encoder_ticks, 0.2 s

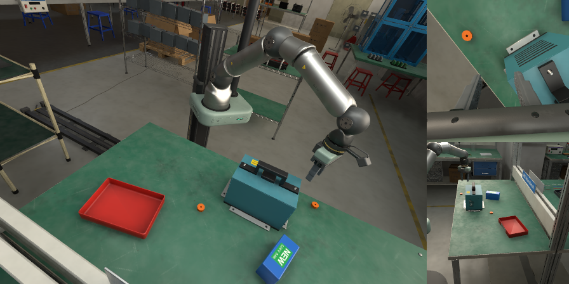R joints -8 43 1 69 -1 68 -5, 671 94 189, 1 0 -100, 24 -97 0, 48. Torso joints 511. Base. Camera 949 -491 662, -67 39 -63, 37 91 17
1959,2541,2062,2828,2038,2819,1990,48,511,0,0,2048

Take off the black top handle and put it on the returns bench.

2012,2490,2080,2874,2027,2825,1871,48,511,0,0,2048
